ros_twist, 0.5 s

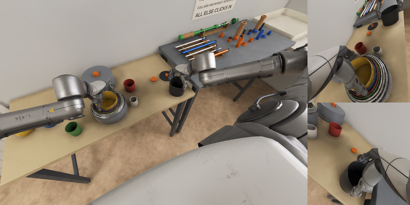R 512 -400 77, 0 0 -100, 99 16 0, 91, tips 10 -4 133, 25 101 136, 6 105 135, -11 102 132. L 562 -7 102, 1 1 -100, -69 72 0, 103, tips 9 9 133, 25 -110 135, 6 -111 136, -11 -109 131. Base. Camera 119 -36 625, 50 -27 -82, -47 -88 0

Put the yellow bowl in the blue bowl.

right_twist: {linear: {x: 0.013, y: 0.093, z: 0.082}, angular: {x: -0.01, y: 0.02, z: 0.07}}
right_gripper: {position: 0.076}
right_thumb: {thumb_x: 0.000, thumb_y: 0.000, thumb_z: 0.000}
right_index: {index_x: 0.000, index_y: 0.000, index_z: 0.000}
right_middle: {middle_x: 0.000, middle_y: 0.000, middle_z: 0.000}
right_ring: {ring_x: 0.000, ring_y: 0.002, ring_z: -0.001}
left_twist: {linear: {x: 0.001, y: 0.001, z: 0.000}, angular: {x: 0.00, y: 0.00, z: 0.00}}
left_gripper: {position: 0.104}
left_thumb: {thumb_x: 0.000, thumb_y: 0.022, thumb_z: -0.002}
left_index: {index_x: 0.002, index_y: -0.017, index_z: -0.003}
left_middle: {middle_x: 0.000, middle_y: -0.015, middle_z: -0.004}
left_ring: {ring_x: -0.002, ring_y: -0.012, ring_z: -0.001}
cmd_vel: {linear: {x: 0.000, y: 0.000}, angular: {z: 0.000}}
